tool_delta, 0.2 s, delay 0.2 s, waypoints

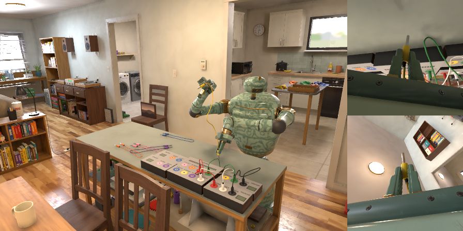R 166 232 1399, -34 -14 -93, 59 73 -33, 12. L 273 665 1405, -41 85 -34, 46 -13 -88, 13. Base. Camera 758, -1 28 96, 100 3 0

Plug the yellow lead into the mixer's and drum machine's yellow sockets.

R546507481500515511488 L490538475498502500488 B500500500
